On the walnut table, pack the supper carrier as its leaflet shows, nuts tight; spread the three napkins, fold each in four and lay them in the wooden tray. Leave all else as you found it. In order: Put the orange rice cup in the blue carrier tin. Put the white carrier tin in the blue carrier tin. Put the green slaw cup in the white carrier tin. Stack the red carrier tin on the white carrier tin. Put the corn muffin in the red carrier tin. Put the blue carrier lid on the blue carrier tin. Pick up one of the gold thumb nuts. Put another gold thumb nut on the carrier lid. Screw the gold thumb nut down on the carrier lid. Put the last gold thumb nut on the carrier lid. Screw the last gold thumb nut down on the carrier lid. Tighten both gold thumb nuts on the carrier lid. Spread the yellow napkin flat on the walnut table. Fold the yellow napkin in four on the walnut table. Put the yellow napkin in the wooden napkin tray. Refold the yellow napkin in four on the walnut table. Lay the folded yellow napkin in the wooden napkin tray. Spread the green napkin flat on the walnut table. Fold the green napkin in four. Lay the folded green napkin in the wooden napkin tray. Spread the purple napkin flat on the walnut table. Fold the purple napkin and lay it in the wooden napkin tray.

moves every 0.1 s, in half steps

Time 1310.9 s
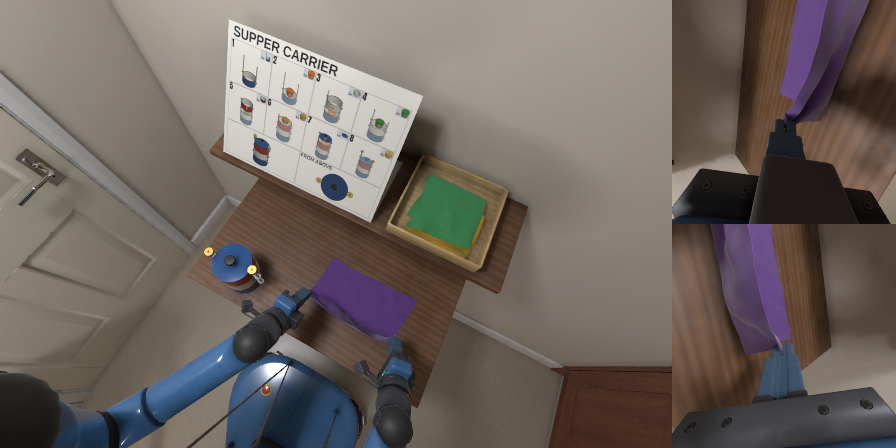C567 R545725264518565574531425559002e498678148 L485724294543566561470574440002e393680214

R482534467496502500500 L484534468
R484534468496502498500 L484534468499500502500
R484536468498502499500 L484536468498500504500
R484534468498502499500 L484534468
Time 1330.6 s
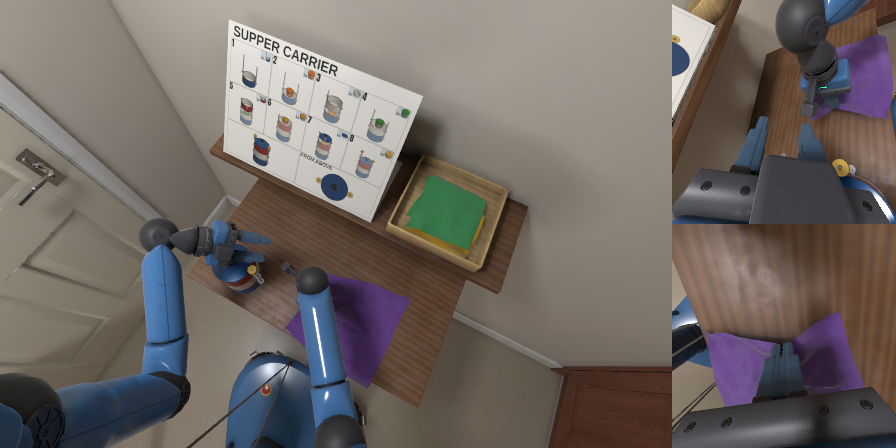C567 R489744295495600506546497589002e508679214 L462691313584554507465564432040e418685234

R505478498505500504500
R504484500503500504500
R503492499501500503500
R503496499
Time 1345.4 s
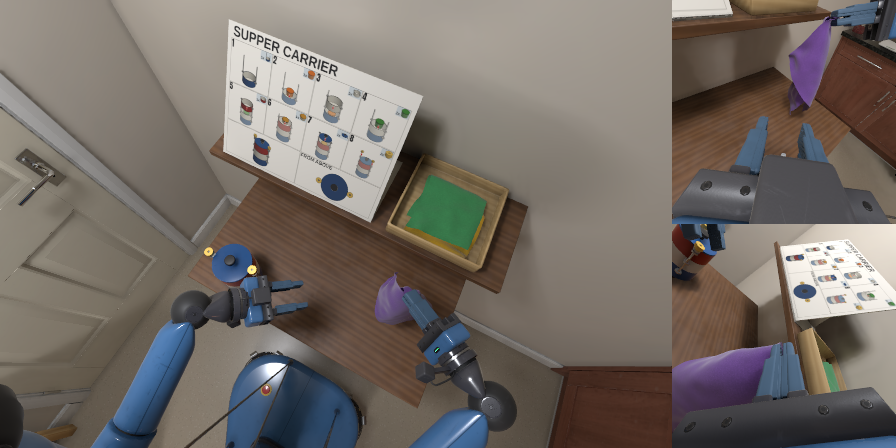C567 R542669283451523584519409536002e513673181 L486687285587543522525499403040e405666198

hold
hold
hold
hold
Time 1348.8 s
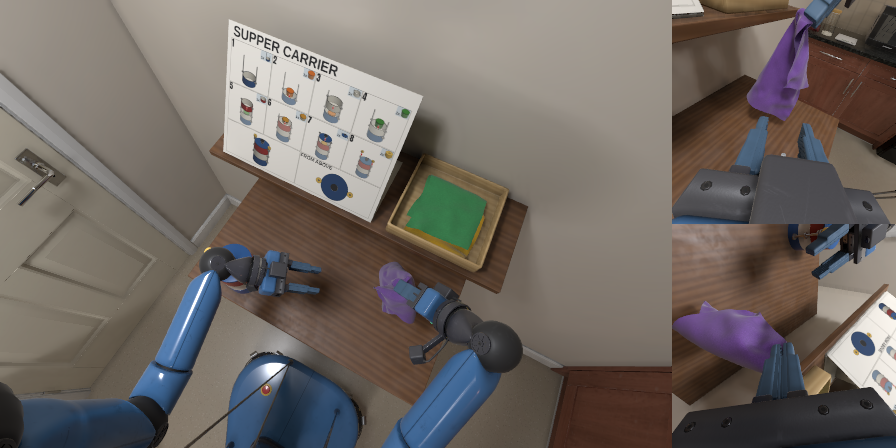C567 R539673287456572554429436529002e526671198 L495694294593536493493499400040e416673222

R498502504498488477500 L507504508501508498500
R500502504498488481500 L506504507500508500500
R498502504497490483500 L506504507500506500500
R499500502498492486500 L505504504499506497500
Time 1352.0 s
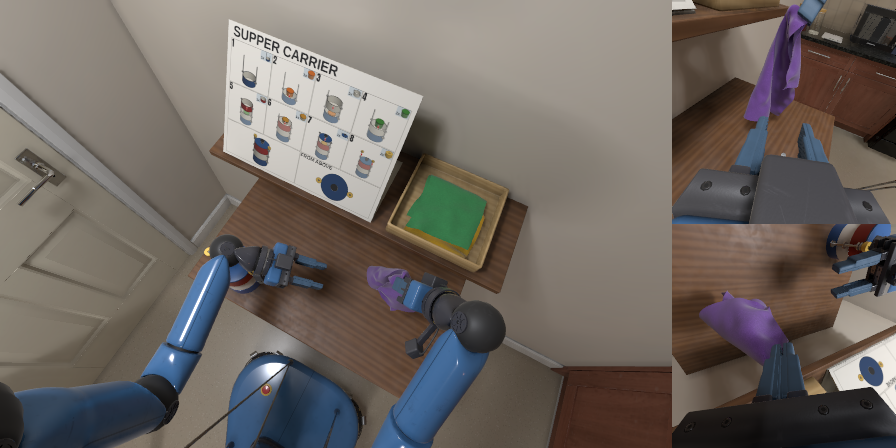C567 R538674289468583546412456519002e526670203 L497696297593534484483499401040e418673231

hold
L504500500
L509500500501504498500
L518502500499508497500
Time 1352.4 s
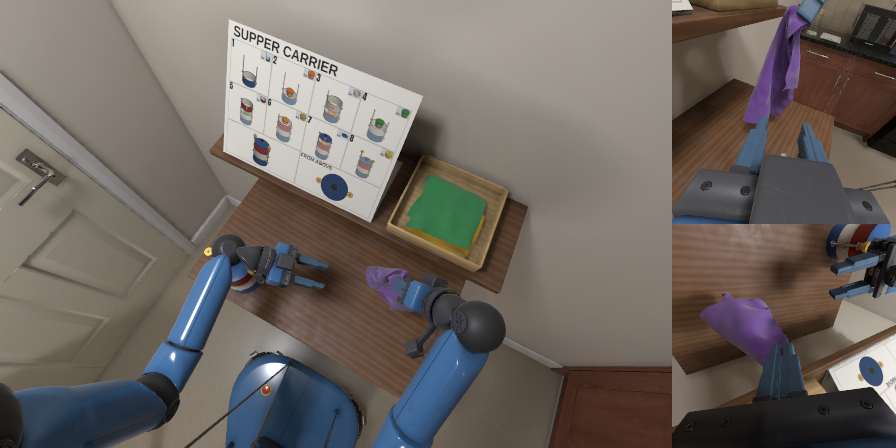C567 R538674289468583546412456519002e526670203 L498696297593533483482500402040e419673232

L526504501498512495497
L530504501498514495500
L530504501498514495500
L530504501498514495500
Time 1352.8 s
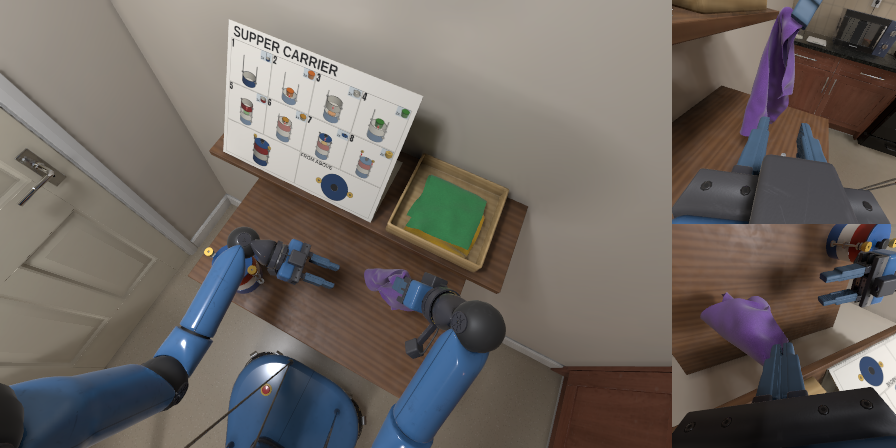C567 R538674289468583546412456519002e526670203 L505697297592529473473499404037e422673239

L531504499500514496497
L531504499500514496500
L530506501498514495500
L530506501498514495500
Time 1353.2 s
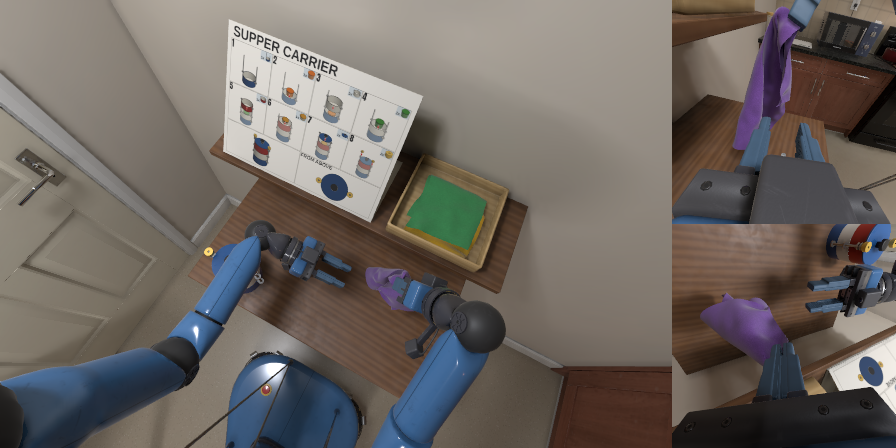C567 R538674289468583546412456519002e526670203 L512698298589525462461499408034e426671248

L530504501497514496497
L530504501497514496500
L529504500500512496500
L528504497500510496500
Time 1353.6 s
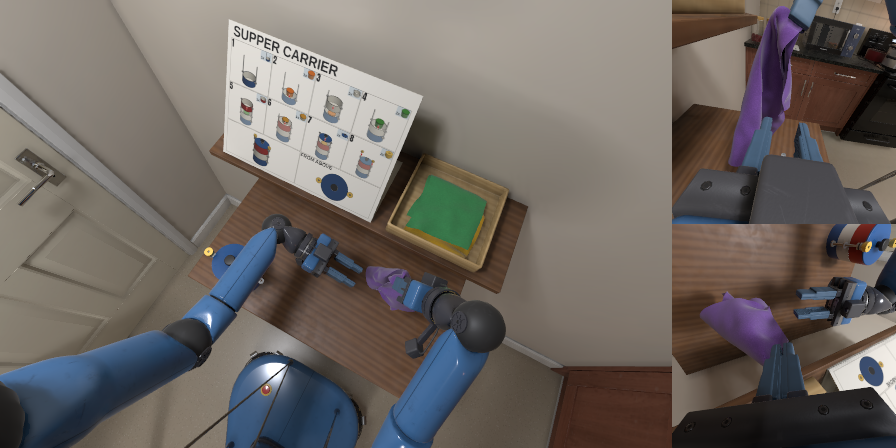C567 R538674289468583546412456519002e526670203 L519699298586521453452500412031e432668256

L525504494499508497500
L522504490
L518504489500500500497
L516504490
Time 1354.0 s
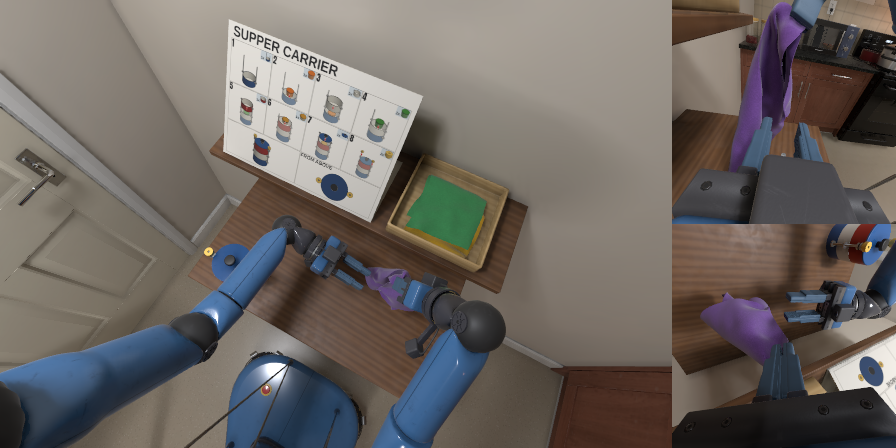C567 R538674289468583546412456519002e526670203 L524700296585520450449500414031e435667259

L516504490
L515502492
L515502492
L514502493
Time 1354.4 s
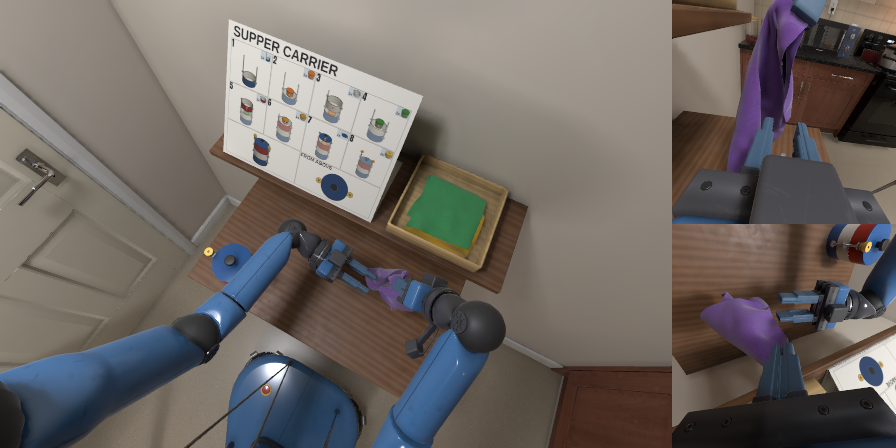C567 R538674289468583546412456519002e526670203 L527701294585520451450500414028e436667258

L512502493
L511502492
L511502492
L512502493
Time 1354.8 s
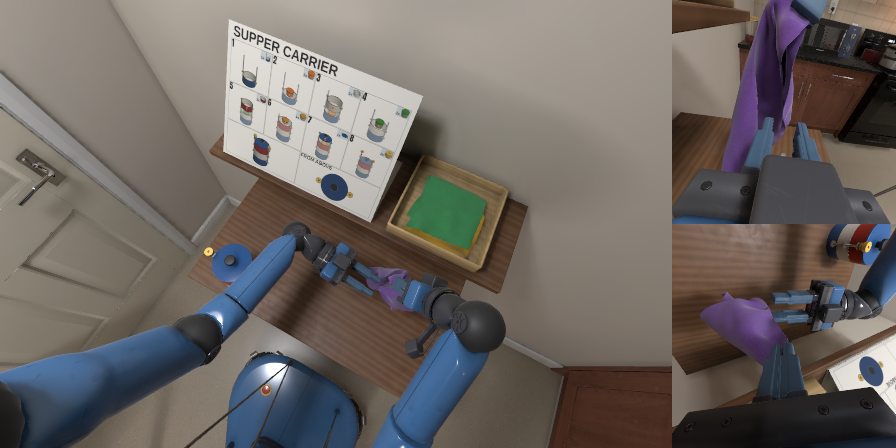C567 R538674289468583546412456519002e526670203 L530702292585520451450500414028e437667258

L512502493
L512502493
L511502494
L511502494
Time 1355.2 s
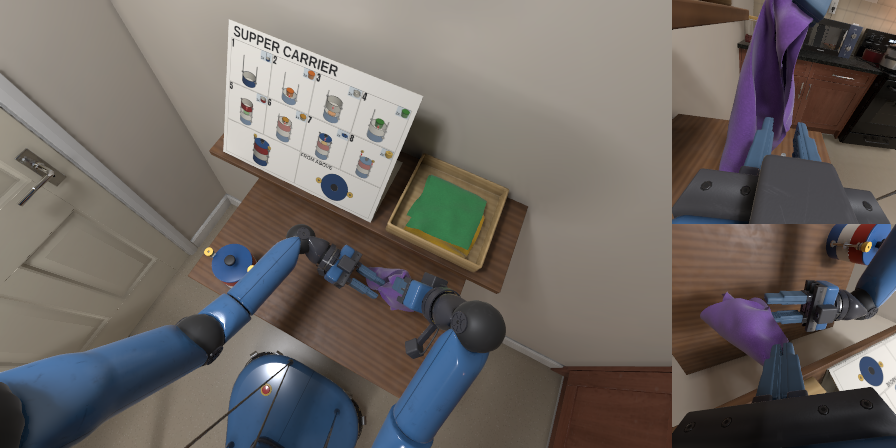C567 R538674289468583546412456519002e526670203 L533703291585520451450500414028e438667258

L511502492
L508502493
L504502497
hold
L500500500
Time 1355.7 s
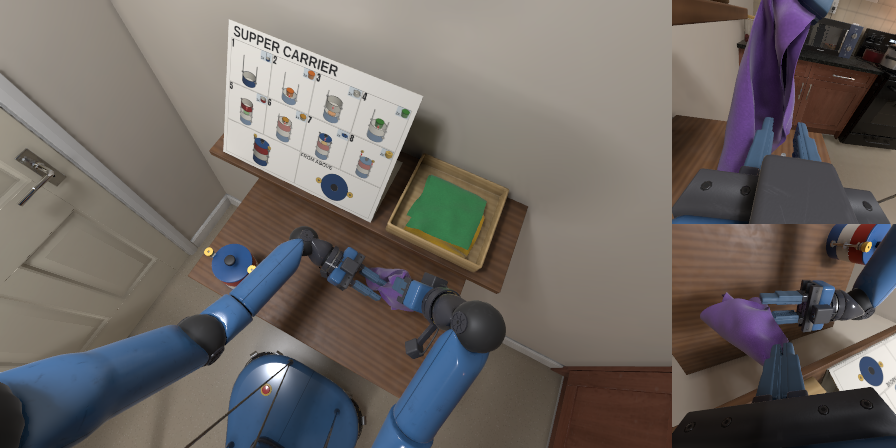C567 R538674289468583546412456519002e526670203 L534703290585520451450500414028e439666258

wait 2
L500500500500500500496
hold
L500498500500500500493
L498498499500500500496
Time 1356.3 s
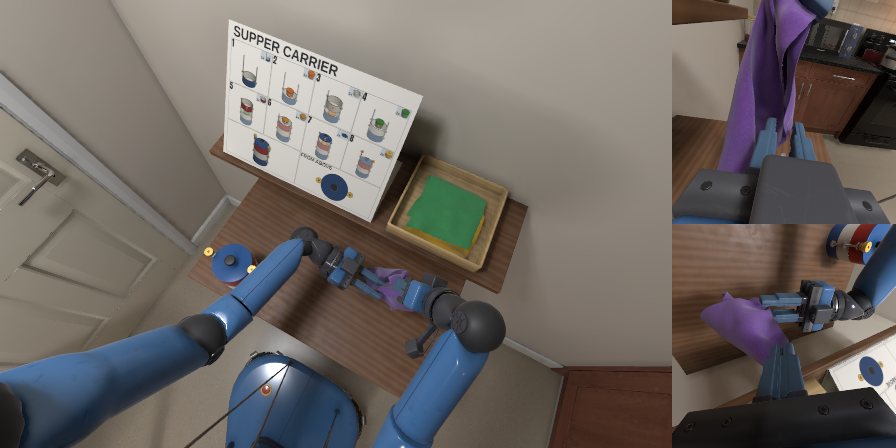C567 R538674289468583546412456519002e526670203 L534703290585520451450500414021e439666258

L499500497500500500494
hold
hold
hold
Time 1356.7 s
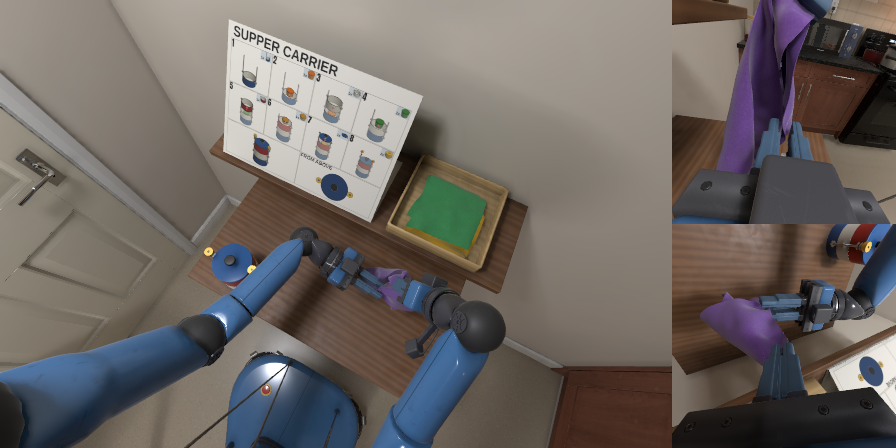C567 R538674289468583546412456519002e526670203 L534703290585520451450500414015e439666258

L500500500500500500495
hold
hold
L500498500
L500498500500500500497
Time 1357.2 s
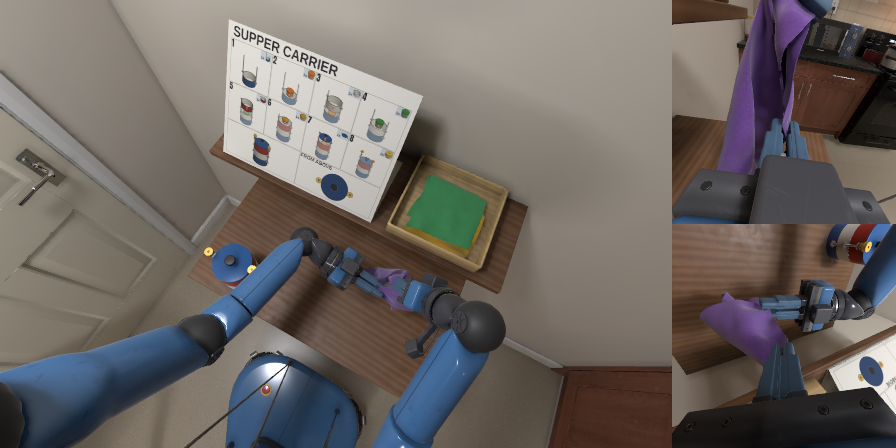C567 R538674289468583546412456519002e526670203 L534703290585520451450500414009e439666258

hold
L500500500500500500497
hold
hold
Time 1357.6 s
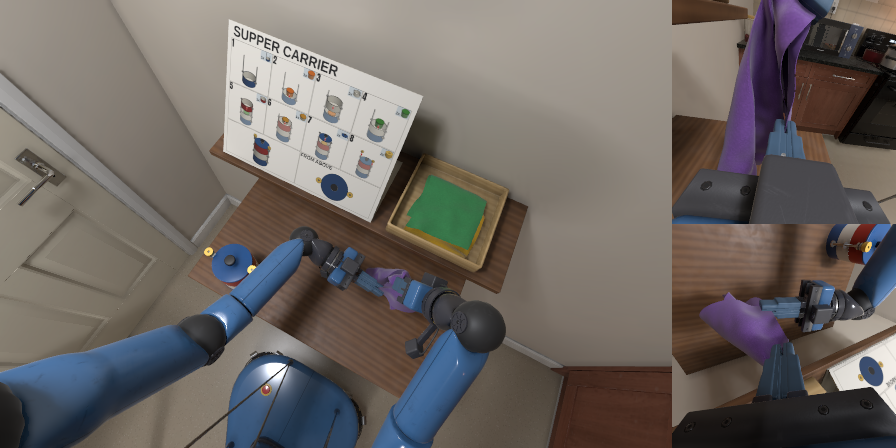C567 R538674289468583546412456519002e526670203 L534703290585520451450500414002e439666258

L500500500500500500504
hold
hold
L498498499
hold
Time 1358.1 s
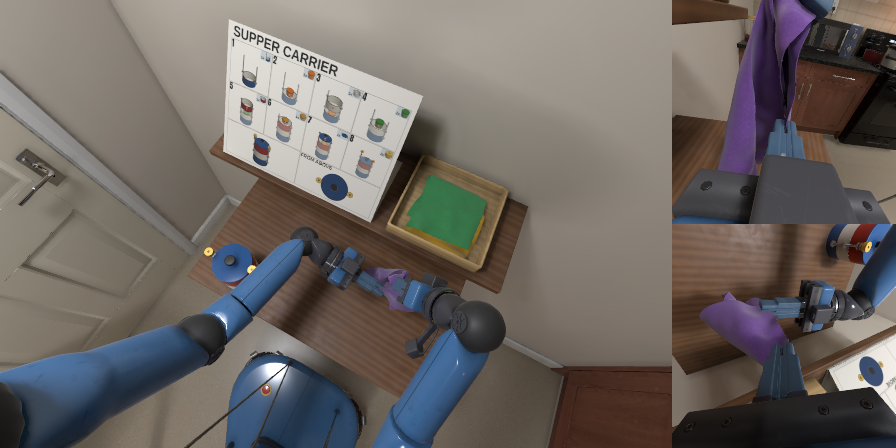C567 R538674289468583546412456519002e526670203 L534703290585520451450500414002e439666258

hold
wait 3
L500498500502500501500
R501498498499502502500 L498496499504498502500
R502498496500506504500 L496494500505496503500
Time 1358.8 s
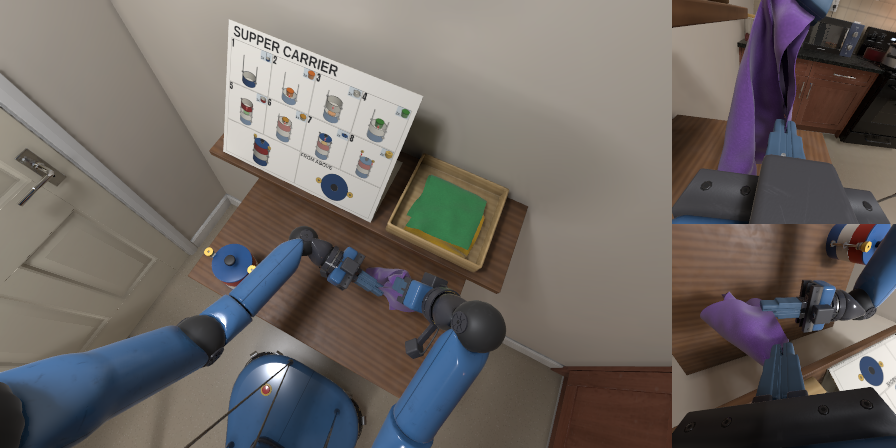C567 R538674289468583546412456519002e526670203 L534703290585521451450500413002e438667257

R504498497498508508500 L493492501507496503500
R504498497498512510500 L491488500511494505500
R504496495497514512500 L489486499513492506500
R503496495497516512500 L487484500514490507500
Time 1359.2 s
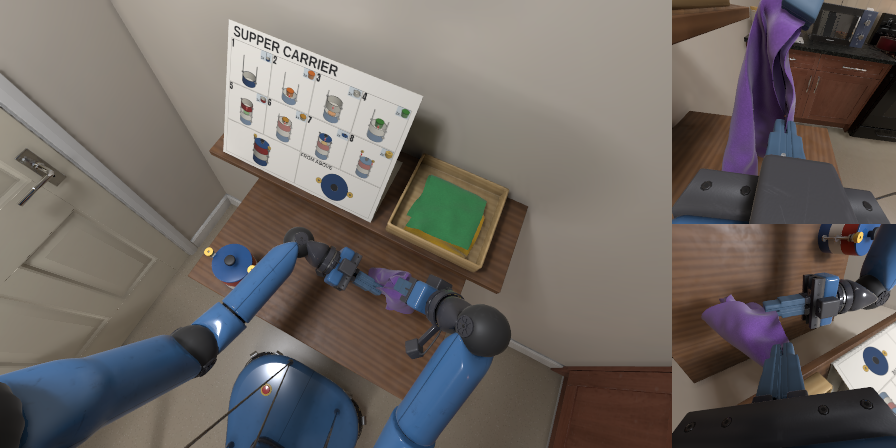C567 R539673288466581547418450528002e526670202 L532700290586528457454505411002e435669252

R505496494498518514500 L486482502515488509500
R505498494497518516500 L486480502517488510500
R505498494495518515500 L486480502518488508500
R504496495495518515500 L484480501516488508500
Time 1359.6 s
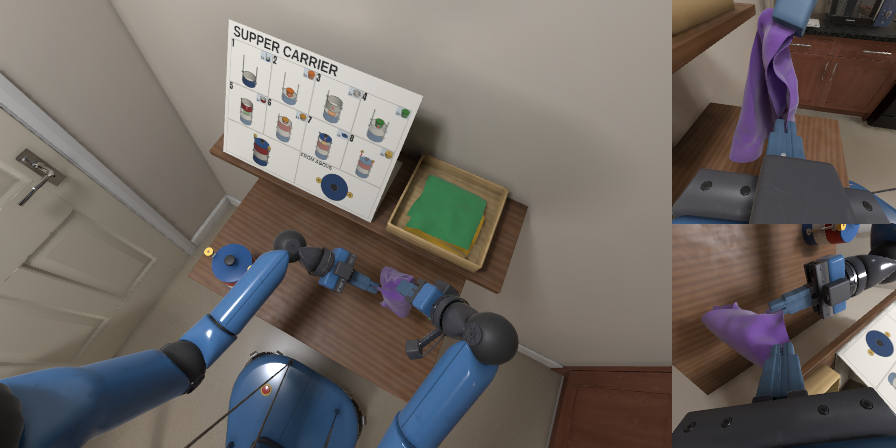C567 R540673287464579550429442540002e526670201 L529696291587539470462514409002e429671245

R506496496497518516500 L484480501516488508500
R506496496497518516500 L486480502517488510500
R507496494498518514500 L486482502517488510500
R507496494498518514500 L485480504518488508500
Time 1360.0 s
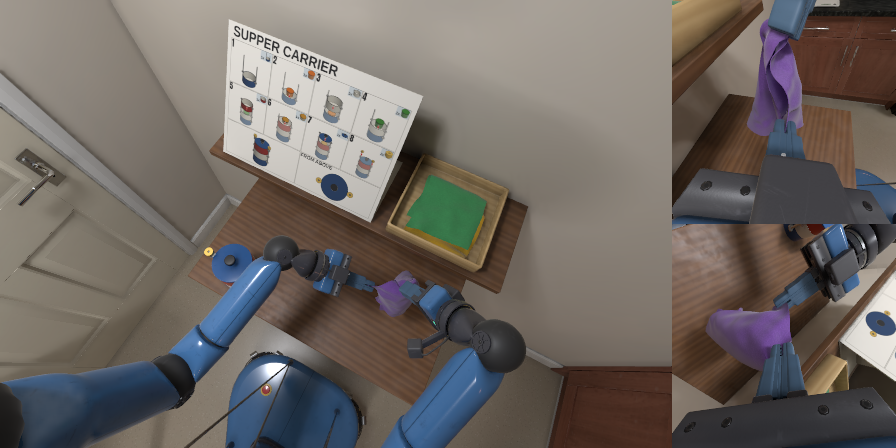C567 R542672286462575553443435550002e526670199 L526692291586549483469523408002e425672239

R504498495495518515500 L483480503516490508500
R504498495494518517500 L486480502515490509500
R505496494496518518500 L490480502517490510500
R507496494496516518500 L493480501516492512500
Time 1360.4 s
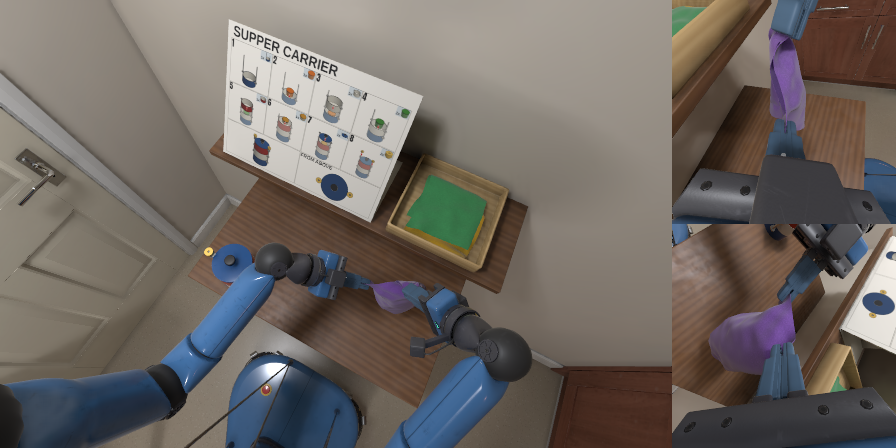C567 R543671285460572556459431560002e526671197 L522688292583556497474533409002e423673235

R507496494495514520500 L496478500515494511500
R507494494494514522500 L497478501514494513500
R505494494494512522500 L500478500514494513500
R505494494496512522500 L502478501516496514500
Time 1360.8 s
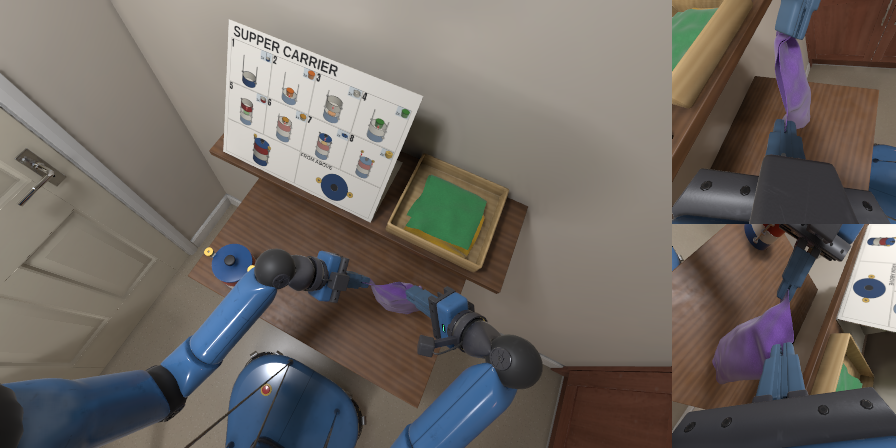C567 R544670284454568558477428566002e527671197 L522683292577564507475541412002e423673235

R505494494496512522500 L503478499515498516500
R506494492495510524500 L503476499513498515500
R506494492493510523500 L504476500513496515500
R505494494493512523500 L504476500513496515500
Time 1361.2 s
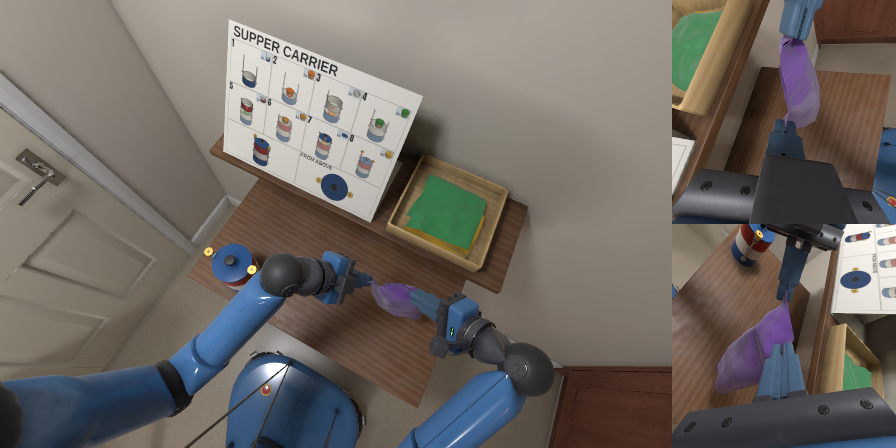C567 R546669282448562559493428569002e528671196 L522678292570570515472546416002e427672238

R505494494495512524500 L504476500513496515500
R507494494496512522500 L503476499513498515500
R507494494496512522500 L503476499513498515500
R505494494495510524500 L503476499515496516500
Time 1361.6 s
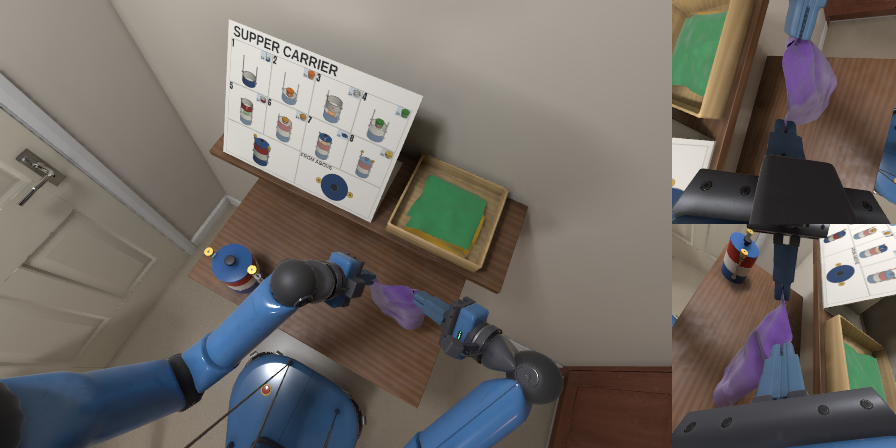C567 R547668281443554562515432572002e528671195 L523673292560576525468551420002e432671240

R506494492493510523500 L503476499516496514500
R507494494494510522500 L503478499514498513500
R507496494496510518500 L502480501510498511500
R504496495498508514500 L502484501508498511500
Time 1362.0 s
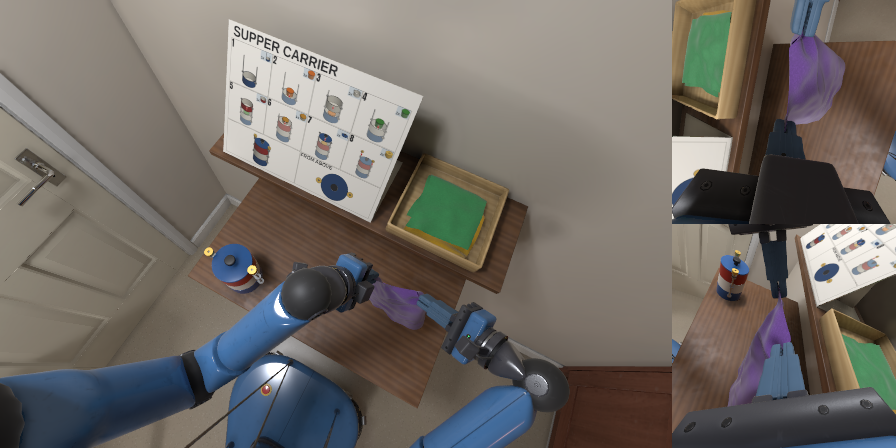C567 R549667279440547565531439573002e529671194 L524668292552579534464556425002e438670242

R502496496497506512500 L500486500507498508500
R501496498498504510500 L500490500505498504500
R501498498 L500494500503500504500
hold
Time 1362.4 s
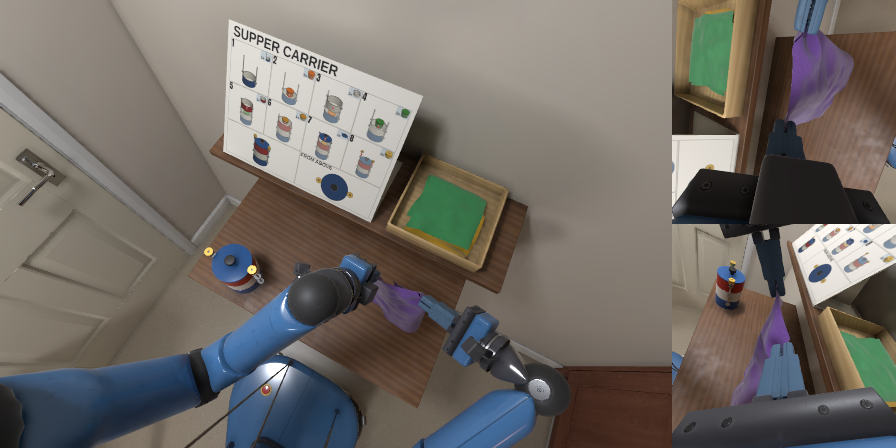C567 R549666279438543566537442573002e528671193 L524666292548580538463557427002e441669242

hold
hold
hold
hold
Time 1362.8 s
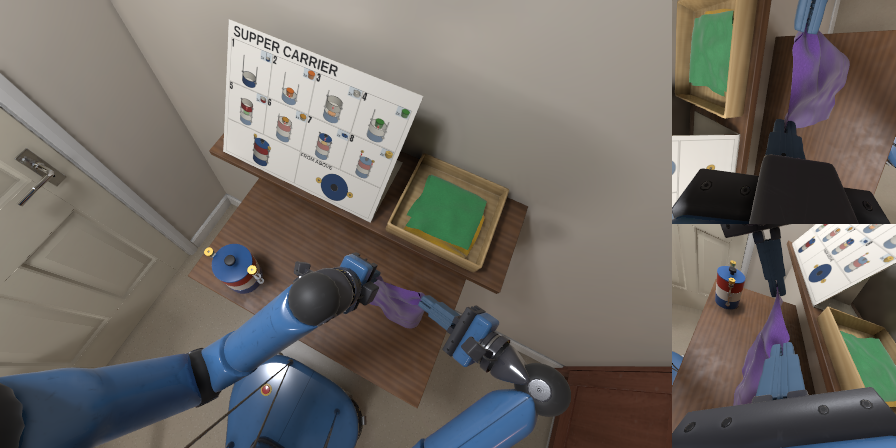C567 R549666279438543566537442573002e528671193 L524666292547580538462557427002e441669242

hold
hold
hold
hold
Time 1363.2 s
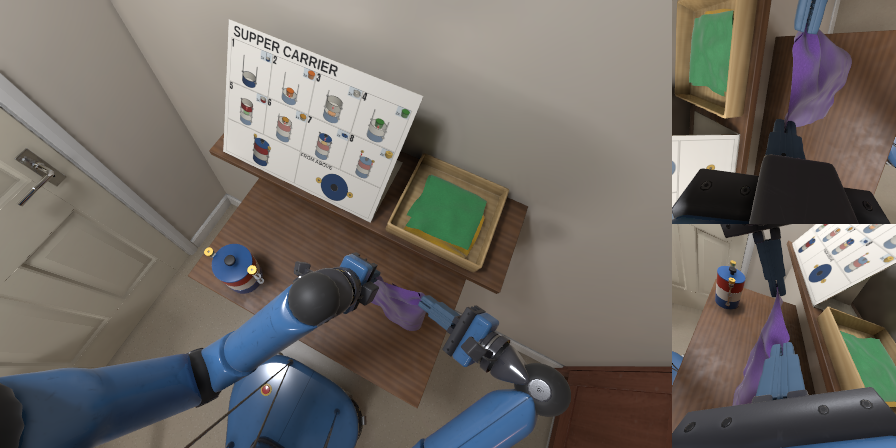C567 R549666279438543566537442573002e528671193 L524666292547580538462557427002e441669242

hold
hold
hold
hold
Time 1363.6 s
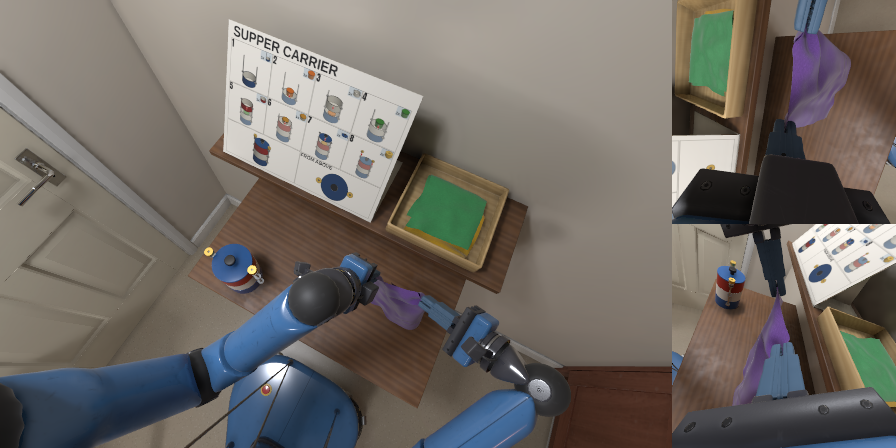C567 R549666279438543566537442573002e528671193 L524666292547580538462557427002e441669242

hold
hold
hold
hold
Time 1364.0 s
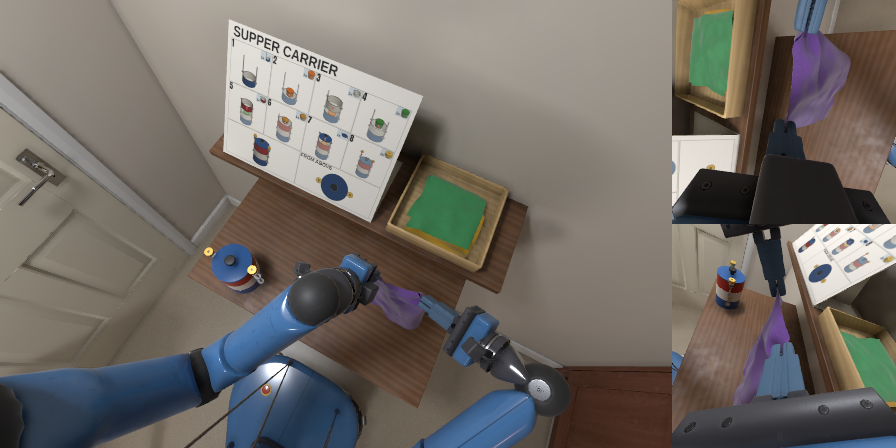C567 R549666279438543566537442573002e528671193 L524666292547580538462557427002e441669242

hold
hold
hold
hold
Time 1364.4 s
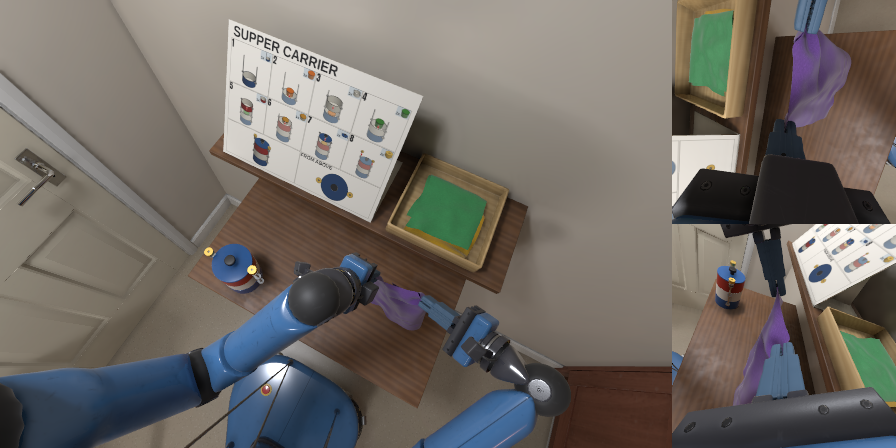C567 R549666279438543566537442573002e528671193 L524666292547580538462557427002e441669242

hold
hold
hold
hold
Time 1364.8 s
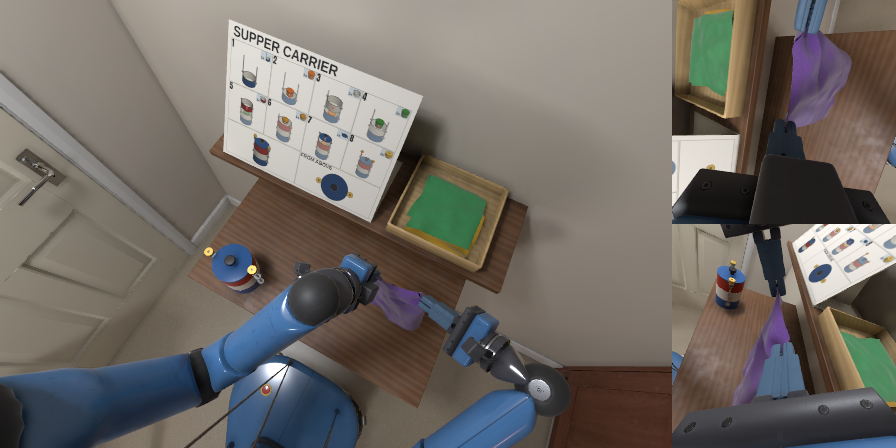C567 R549666279438543566537442573002e528671193 L524666292547580538462557427002e441669242

hold
hold
hold
hold
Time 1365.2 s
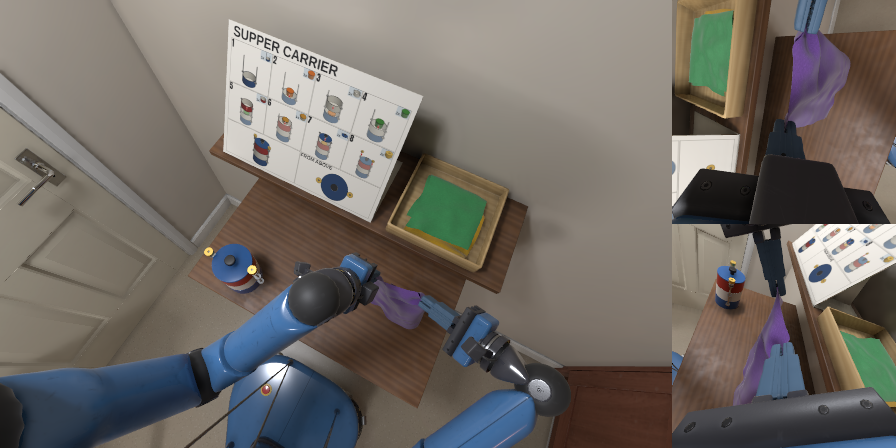C567 R549666279438543566537442573002e528671193 L524666292547580538462557427002e441669242

hold
L499500497
L499502497499500497500
R498500499 L499506497497500496500
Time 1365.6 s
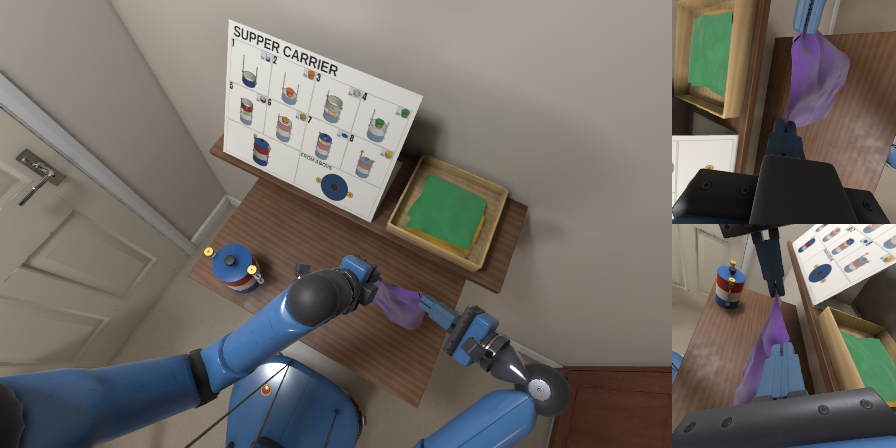C567 R549666279438543566537442573002e528671193 L524666292548579537463557427002e441670242

R496500498 L497510496494500493500
R496500498498498499500 L496512494493502492500
R495500497498496499500 L495514491493502492500
R495502496498496499500 L495518491492502489500
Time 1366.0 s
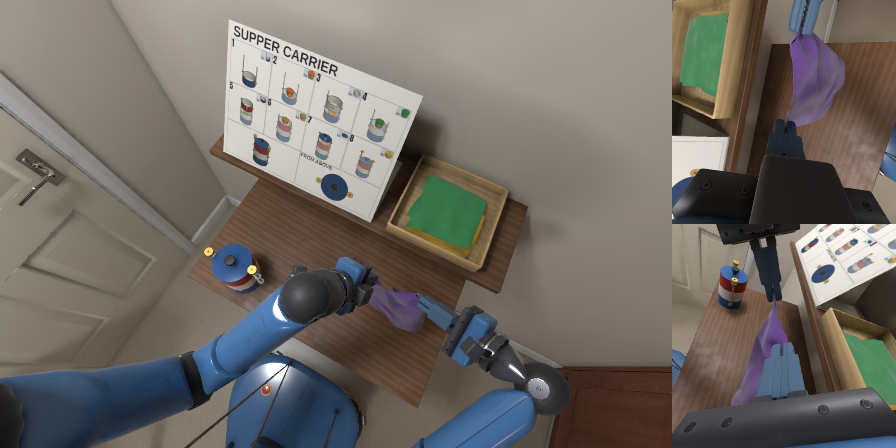C567 R548666278438544564535443574002e528671193 L523669290553578532466555424002e437671241

R495502496498496499500 L495520491490502489500
R495500497498496499500 L496520489490502489500
R495500497498496499500 L495520491490502489500
R495502497 L495520491490502489500
